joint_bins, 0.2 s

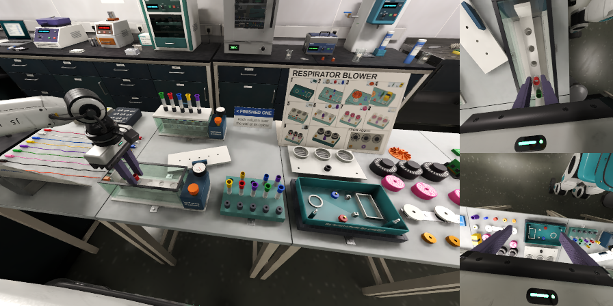R joints 165 69 -128 107 -57 115 -144, 320 -380 367, 0 0 -100, 0 100 0, 128. L joints 106 71 -115 109 -89 79 -52, 414 370 78, 0 1 -100, -100 -2 0, 25. Torso joints 395. Base. Head 9 46. Camera 150 13 516, 69 11 -71, 16 -99 0

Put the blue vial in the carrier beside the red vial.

128 129 128 129 128 128 128 255 134 127 130 129 132 134 129 50 129 128 128 128 128 128
